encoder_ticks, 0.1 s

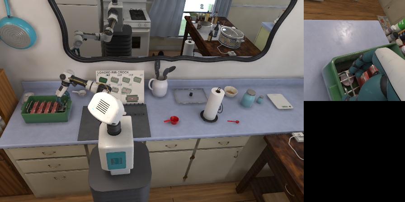R joints 20 73 71 94 -87 -56, 388 -616 168, -9 -6 -99, 77 63 -11, 41, tips 15 18 124, 24 75 125, 6 75 125, -10 40 66, -21 40 59. Torso joints 446. Base. Camera -38 677 1312, -15 -73 -66, -99 14 7
2275,2883,2854,3116,1061,1414,41,15,18,124,24,75,125,6,75,125,-10,40,66,-21,40,59,446,0,0,2048

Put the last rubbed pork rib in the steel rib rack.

2279,2879,2851,3112,1059,1414,41,15,18,124,24,75,126,6,75,125,-10,40,66,-21,40,59,446,-51,4,2064
